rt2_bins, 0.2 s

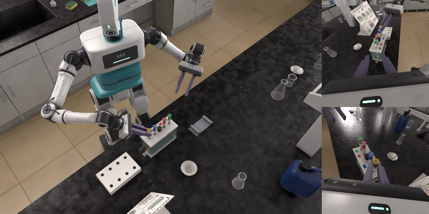R 555 -39 190, 29 74 -60, 93 -36 0, 14. L 435 227 243, 49 -66 -57, -81 -59 0, 46. Base. Camera 1233 -341 1357, -54 30 -79, 47 88 1

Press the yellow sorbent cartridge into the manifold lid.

0 128 128 130 128 128 128 255 128 128 128 128 128 128 164 128 128 128
